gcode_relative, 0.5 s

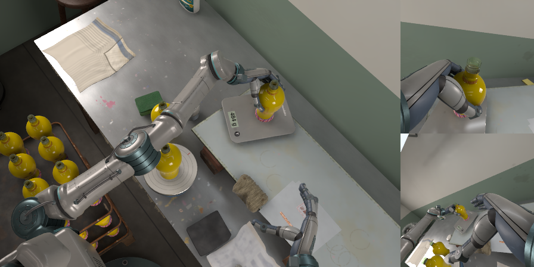R 540 -119 414, -1 94 -35, 100 1 -1, 93, tips 15 -23 116, 21 117 111, 4 118 115, -13 118 112, -28 113 89. L 801 164 236, 12 -71 -70, -99 -17 1, 80, tips 16 1 123, 21 -96 121, 4 -93 123, -12 -91 119, -28 -92 103. Camera 243 -202 1304, 26 34 -90, 80 -59 1

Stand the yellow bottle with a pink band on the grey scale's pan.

T1 G91 G1 X0.0 Y-0.1 Z0.0
T2 G91 G1 X0.2 Y0.0 Z2.3 A0.0 B0.0 C0.0 S65.9
